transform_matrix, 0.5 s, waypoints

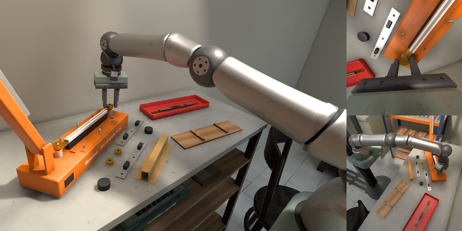R 778 92 103, 5 1 -100, 34 94 2, 28. Base. Camera 107 484 465, 59 -67 -45, -70 -71 13
matrix: -0.938 0.343 0.047 0.778 0.344 0.939 0.008 0.092 -0.041 0.023 -0.999 0.103; gripper: 0.028
base: 0.000 0.000 0.000

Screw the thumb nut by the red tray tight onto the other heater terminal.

matrix: -0.257 0.965 0.050 0.778 0.966 0.257 0.008 0.093 -0.005 0.050 -0.999 0.103; gripper: 0.000
